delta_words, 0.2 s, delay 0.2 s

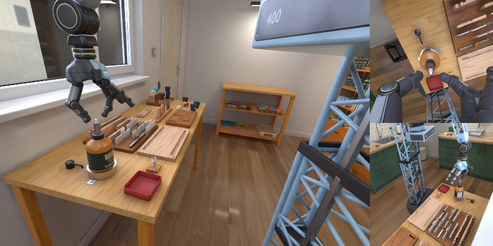R -288 210 545, 3 100 3, 59 -4 81, 38, tips 0 -32 176, 30 124 157, 0 30 178, -30 124 157. Camera 454, 3 38 93, 100 -7 0

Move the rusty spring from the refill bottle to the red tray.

R down 12 away 1 tipaway 0 close 9t500505500i500499501m500496500r500499501
